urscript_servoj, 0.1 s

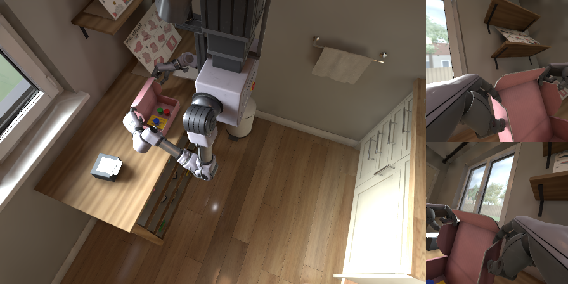R joints -7 8 128 62 -55 -20, 462 -111 188, 31 68 -66, 72 29 63, 18, tips 15 25 124, 23 73 126, 5 44 74, -11 40 66, -27 38 59. L joints -10 8 130 59 -52 -18, 458 118 188, 35 -67 -65, -74 23 -64, 16, tips 12 -26 124, 23 -71 126, 5 -44 72, -11 -40 64, -27 -38 58. Torso joints 659. Base. Camera -195 674 1286, 18 -43 -88, -94 -35 -2
servoj([-0.1285, 0.1437, 2.2290, 1.0776, -0.9636, -0.3509]) # right
rq_move(207) # right
set_thumb([0.015, 0.025, 0.124]) # right
set_index([0.023, 0.073, 0.126]) # right
set_middle([0.005, 0.044, 0.074]) # right
set_ring([-0.011, 0.040, 0.066]) # right
set_little([-0.027, 0.038, 0.059]) # right
servoj([-0.1757, 0.1365, 2.2620, 1.0271, -0.9025, -0.3134]) # left
rq_move(212) # left
set_thumb([0.012, -0.026, 0.124]) # left
set_index([0.023, -0.071, 0.126]) # left
set_middle([0.005, -0.044, 0.072]) # left
set_ring([-0.011, -0.040, 0.064]) # left
set_little([-0.027, -0.038, 0.058]) # left
set_torso([0.659])
set_base([0.000, 0.000, 0.0000])

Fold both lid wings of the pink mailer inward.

servoj([-0.2047, 0.1101, 2.2389, 1.1009, -0.8499, -0.3923]) # right
rq_move(215) # right
set_thumb([0.018, 0.027, 0.124]) # right
set_index([0.023, 0.068, 0.125]) # right
set_ring([-0.011, 0.041, 0.067]) # right
set_little([-0.027, 0.038, 0.060]) # right
servoj([-0.2539, 0.1044, 2.2624, 1.0891, -0.7846, -0.4128]) # left
set_thumb([0.015, -0.025, 0.124]) # left
set_index([0.023, -0.069, 0.125]) # left
